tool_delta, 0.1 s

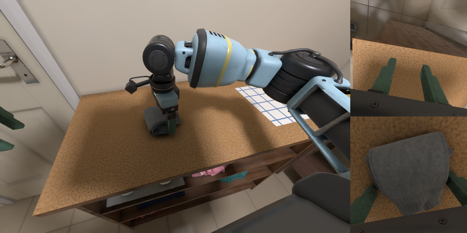R -33 318 312, 1 100 -1, -39 1 92, 110. L -340 213 162, -3 99 14, -26 -14 96, 41. Base. Head -19 45. Camera 1191, 0 70 71, 100 0 0

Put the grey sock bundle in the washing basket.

R500500507500500500500 L500500500 E501500
